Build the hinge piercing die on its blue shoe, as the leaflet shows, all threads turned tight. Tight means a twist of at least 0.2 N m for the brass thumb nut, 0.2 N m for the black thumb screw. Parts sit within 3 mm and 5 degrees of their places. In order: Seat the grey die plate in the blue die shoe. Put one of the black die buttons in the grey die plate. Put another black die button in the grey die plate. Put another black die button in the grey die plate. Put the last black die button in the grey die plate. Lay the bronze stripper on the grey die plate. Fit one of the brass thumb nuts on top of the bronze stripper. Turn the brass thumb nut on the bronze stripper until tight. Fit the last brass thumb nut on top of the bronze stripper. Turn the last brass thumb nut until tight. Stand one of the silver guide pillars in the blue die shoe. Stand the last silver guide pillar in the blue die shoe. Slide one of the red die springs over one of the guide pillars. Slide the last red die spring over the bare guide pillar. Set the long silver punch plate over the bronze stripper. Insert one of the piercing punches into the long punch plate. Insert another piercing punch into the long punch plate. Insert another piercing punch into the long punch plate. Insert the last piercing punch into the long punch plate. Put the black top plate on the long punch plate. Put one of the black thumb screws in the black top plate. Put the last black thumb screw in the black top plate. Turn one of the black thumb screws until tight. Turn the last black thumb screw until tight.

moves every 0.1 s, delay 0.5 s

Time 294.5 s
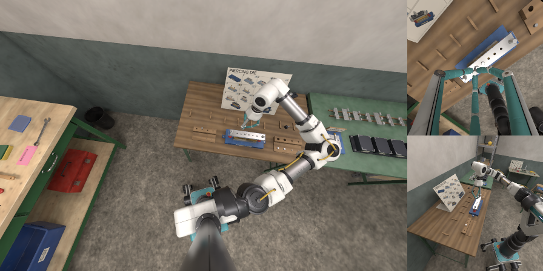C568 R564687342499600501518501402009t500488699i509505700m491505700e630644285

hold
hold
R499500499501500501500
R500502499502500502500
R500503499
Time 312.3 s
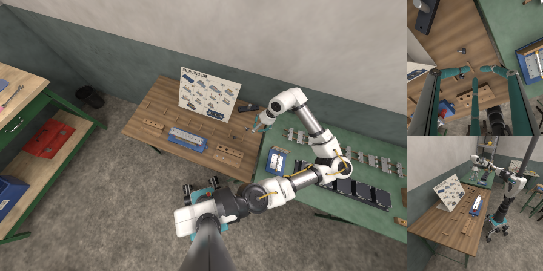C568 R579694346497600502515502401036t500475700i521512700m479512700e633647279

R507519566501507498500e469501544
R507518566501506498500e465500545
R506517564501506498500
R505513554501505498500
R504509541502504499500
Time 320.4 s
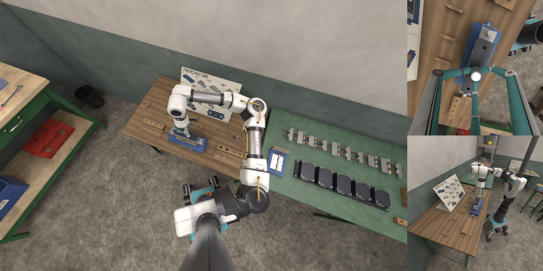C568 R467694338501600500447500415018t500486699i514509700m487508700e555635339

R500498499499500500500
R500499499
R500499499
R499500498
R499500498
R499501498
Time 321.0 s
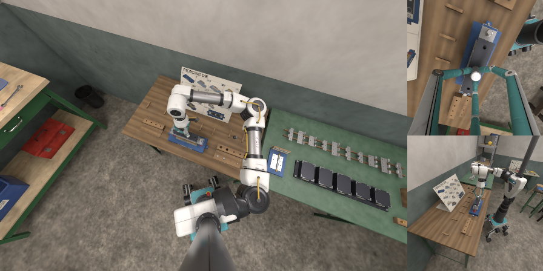C568 R467694338501600500447500415018t500486699i514509700m487508700e554635339

R499501498
hold
hold
hold
R500495499
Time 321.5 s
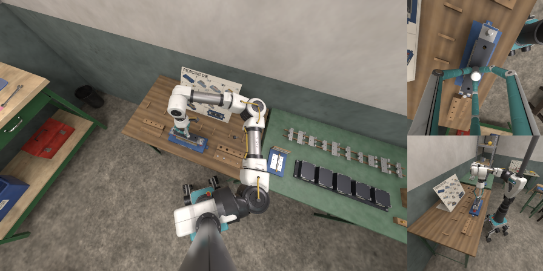C568 R467696338500600499447499415018t500486699i514509700m487508700e554636339

hold
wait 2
R499496498500501501500
hold
R500498498
R500498498
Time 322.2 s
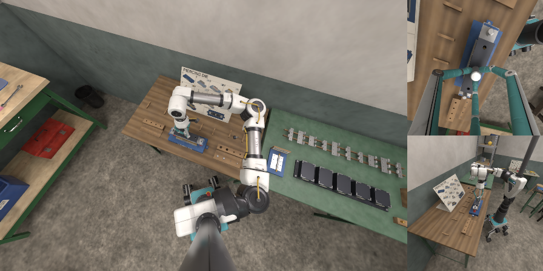C568 R467697338500600499447499415018t500486699i514509700m487508700e555637339

R499498498
R499498498
R499498499
hold
hold
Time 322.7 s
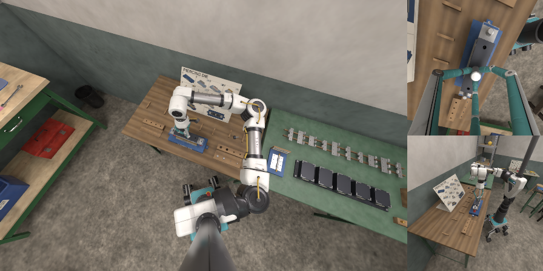C568 R467698338500600499446499416018t500486699i514509700m487508700e555637339

R500500498t500519493i475485489m525486489
R500499498t500507498i491495497m509495497
Rt500499500i501500500m499500500
Rt500499500i501501500m499501500
Rt500498500i502501500m499501500
Rt500498500i502501500m499501500
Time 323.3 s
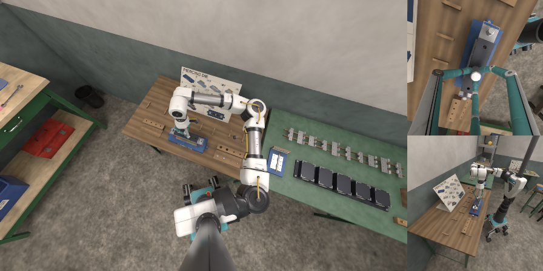C568 R467699338500600499446499416018t500486699i514509699m487508700e555638339

Rt500495500i504502500m495503500
Rt500494500i504502500m494503499
Rt500495500m496502499
hold
Rt500499500
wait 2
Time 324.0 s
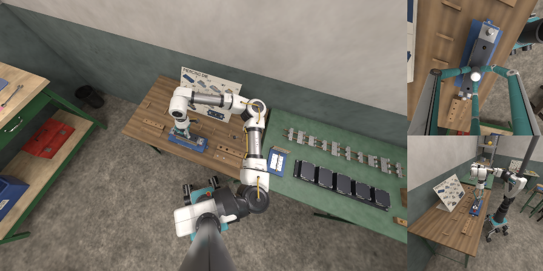C568 R467699338500600499446499416034t500478699i520512700m479512700e555638340

R499489499
R500477499
R504460499
R511449500t500499500e508474495
R525449502502498499500e524465490
R540458504504497499500e539466486
R553478505506496498500
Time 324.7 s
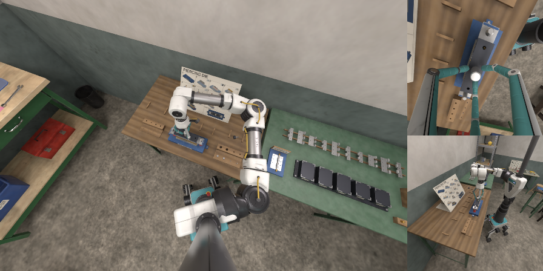C568 R467696338500600499446499416036t500476699i521513700m479512699e555637339

R560498506507496498500
R562514507508496497500
R562522507508496497500
R561525506507496497500
R560527506507496497500
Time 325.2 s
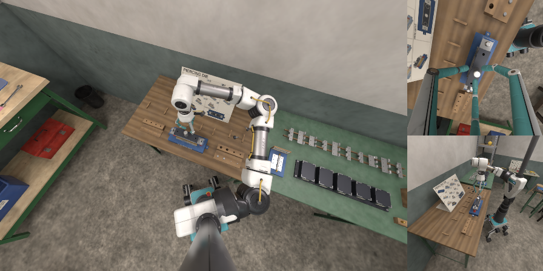C568 R479678340500600503448502414036t500475699i521513700m479512699e566624335

R560527506507497497500
R560527506507497497500
R560526506507497497500e558519461
R560527506506496497500e555519457
R560527506506496497500e554519452
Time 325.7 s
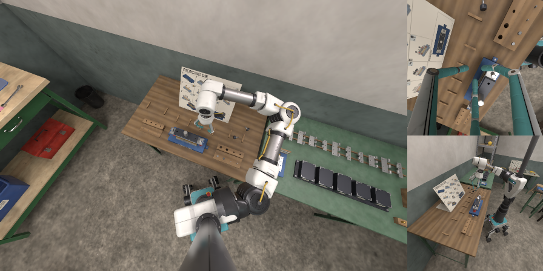C568 R505687344503599514454513412036t500475699i521513700m479512699e590630327

R560527506506496497500
R560527506507496497500
R561527506507497497500
R561527506507497497500
R561526507507497497500
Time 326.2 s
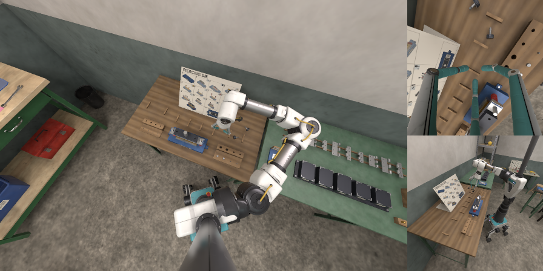C568 R533700348505597524459524412036t500475699i521513700m479512699e612638311

R560526506507497497500
R557526506507497496500
R548521505506497497500
R536516504505498497500
R522509502
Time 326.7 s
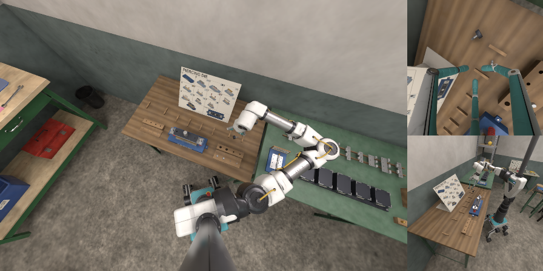C568 R558712352508594534465534413036t500475699i521513700m479512699e629646287

hold
hold
hold
hold
hold
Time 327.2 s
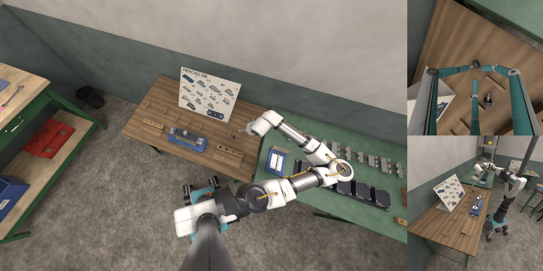C568 R575719354510591540469541414036t500475699i521513700m479512699e636649268

hold
R498498499
R498498500
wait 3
R501503499500498500500
R503508500500497500500
R504512501500497500500
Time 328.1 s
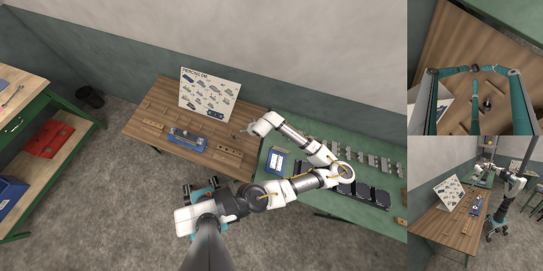C568 R576719354510591540469542414036t500475699i521513700m479512699e636649268

R504513502
R503513502
R503512501
R502508500
R501503500
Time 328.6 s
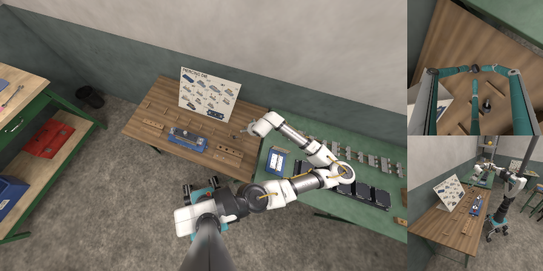C568 R577722355509591540471541414036t500475699i521513700m479512699e636649267

hold
Rt500502500i498498500m502499500
Rt500505500i496497500m504498500
Ri496497500
Rt500505500i495497500m504498500
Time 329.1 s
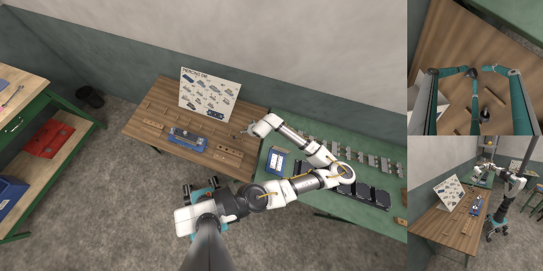C568 R578726356509591541472541414036t500475699i520512700m479512699e636649267

Rt500499500i495498500m499500500
Rt500499500i495498500m499500500
Ri495497500
Ri496497500
Ri496497500
Ri496497500
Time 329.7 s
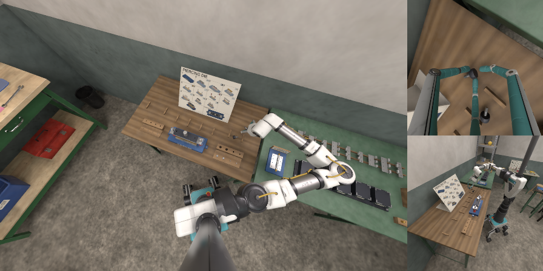C568 R578727356509591541472541414026t500479700i514508700m482511700e636649267

Ri495497500
Ri495498500
Rt500502499i497499499m503498499
Rt500507498i494497496m508495497
Rt500504499i497498498m506497499
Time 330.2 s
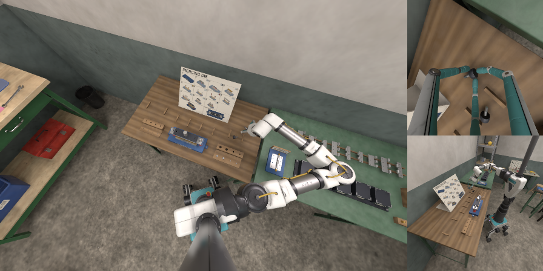C568 R578727356509591541472541414023t500478700i508505700m481511700e636649267

Rt500504499i497498498m505496498
Rt500504499i496498498m506495498
Rt500505499i495497498
Rm506495498
hold
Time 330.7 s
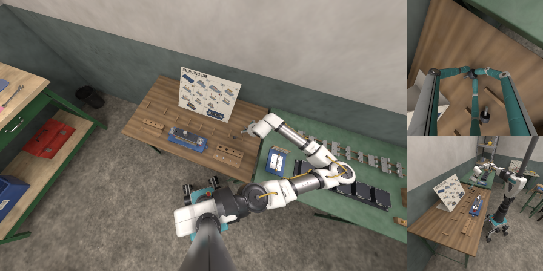C568 R578727356509591541472541414017t500480699i503502698m482511699e636649267

Rt500505499i495497498m507495498
R499493499t500506499m507494498
R498483500t500506498i494497498
R493473503501498499500
R484466507502495496500m508494497
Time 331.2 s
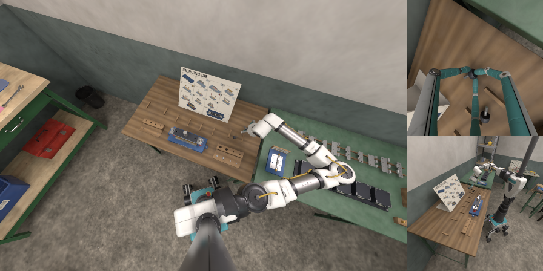C568 R578727356509591541472541414016t500480699i503502698m483511699e636649267

R473468512503490493500m508493497
R463474517504486489500t500506498i494496497m509493496
R457482521505484487500t500507498i493496497
R453486523506483485500m509493497
R451488523506482484500e472492557
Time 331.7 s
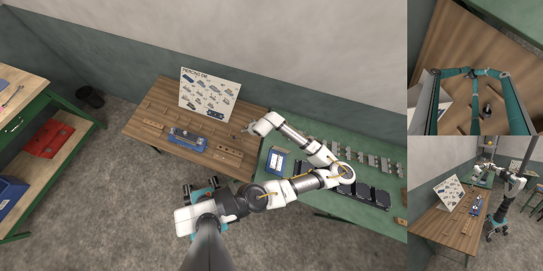C568 R576720357509590542474543413016t500481699i503502698m483511699e636649268

R451488522506482484500e468491555
R452487519505483483500
R453488514505484483500
R453488509505484483500
R454488503504484482500
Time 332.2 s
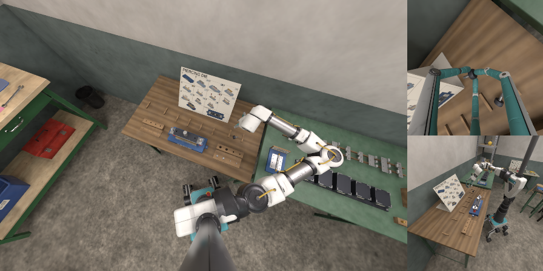C568 R560712366515585550502550414016t500481699i503502698m483511699e628647290

R456488497504484482500
R459489493503485481500
R462489489503485481500
R464489485503486481500
R465489481503486481500e454480526
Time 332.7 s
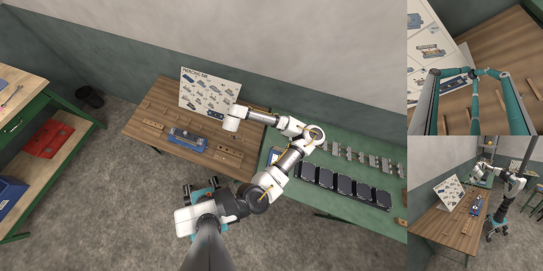C568 R540706373523576561538550422016t500481699i503502698m483511699e612643311

R466490477502487481500e449471524
R466490474502487480500e440461521
R466490471501488479500e433455518
R466489470501488479500i494497498m509492497e426453513
R467489468501489479500e421451505
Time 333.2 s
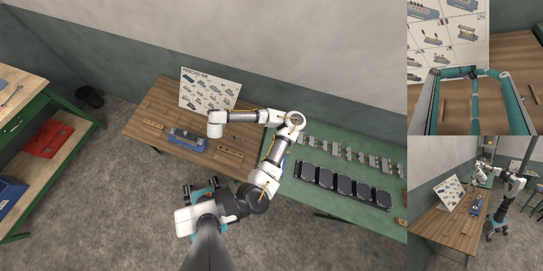C568 R525701369529567569566539435016t500481699i503502698m483511699e593638326

R467489468501489479500e419453498
R468489468501490478500e414455490
R468489468500491478500e414458482
R468489468500491478500e415461474
R467489468500491478500e418464467
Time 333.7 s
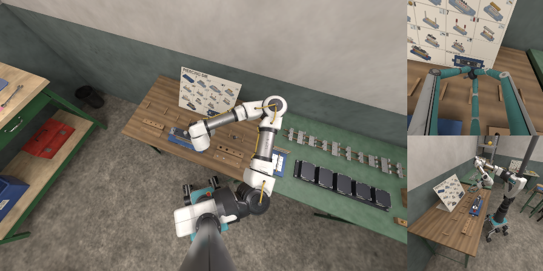C568 R512697359533557575583519448016t500481699i502502699m482510699e563620334

R467489468500492477500e419468460
R467489468499493477500e423471453
R467490468499493477500e428477449
R468492469499494477500e437490456
R471496471499494477500i495497498m511493496
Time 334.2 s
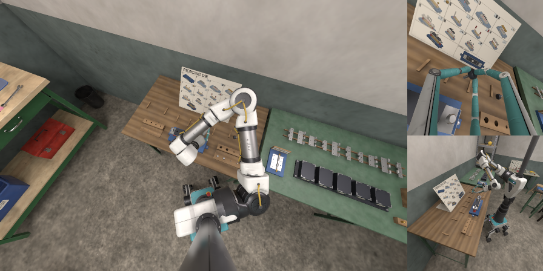C568 R500693347538545581592491461016t500481699i502502699m482510699e527602327

R476504477499496481500
R484513484499497489500
R491515491
R496511495
hold
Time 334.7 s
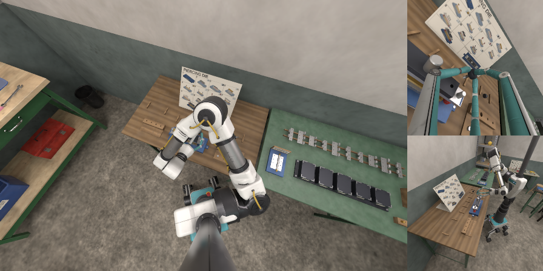C568 R486688334544531584586457471016t500481699i502502699m483510699e497595309

hold
R500499499
hold
hold
hold
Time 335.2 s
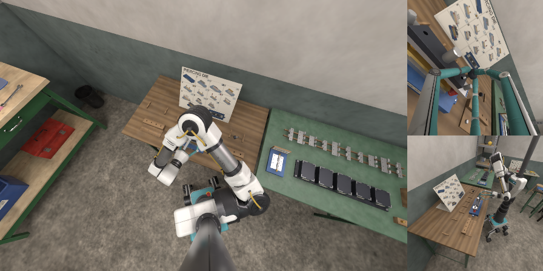C568 R483693331544528585583452473016t500481699i503502699m483511699e489600306

R501499499
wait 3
R500500499
R499501500501500499500
R499502500m509492496
R499502500
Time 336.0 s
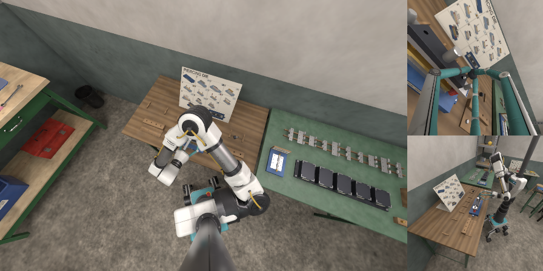C568 R483693331544529585583452473016t500481699i503502699m483511699e489600307

R499503499500500500500
R500503499
R500503499
hold
hold
hold
